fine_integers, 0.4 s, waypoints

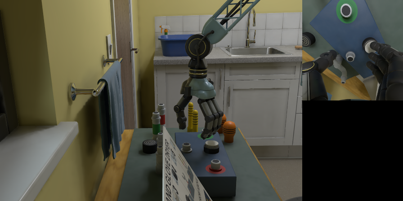R 716 29 159, 5 4 -100, -55 83 0, 84, tips 0 -54 176, 30 52 178, 0 53 178, -30 52 178. Camera 1135 987 577, -25 -92 -29, -96 27 -3
71624,2865,15939,-8894,29468,366,8436,0,-5434,17585,3034,5250,17804,0,5332,17808,-3034,5207,17811

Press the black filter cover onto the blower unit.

80495,-10298,13825,-12821,27962,457,8839,0,-5642,17576,3034,5485,17799,0,5453,17800,-3034,5440,17808
